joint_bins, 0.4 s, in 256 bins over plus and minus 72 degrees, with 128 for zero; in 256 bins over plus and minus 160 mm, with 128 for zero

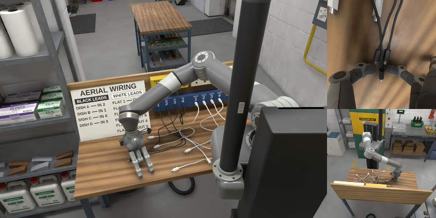R joints -24 85 63 92 -106 73 -118, 292 526 7, 0 0 -100, -85 -53 0, 24, tips 0 -25 158, 30 125 157, 0 23 160, -30 125 157. Torso joints 882. Base. Camera -558 301 944, 80 7 -59, 5 -100 -4

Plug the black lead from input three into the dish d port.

128 128 128 128 128 128 128 41 128 128 128 128 128 128 128 128 128 128 128 128 128 128 128 128
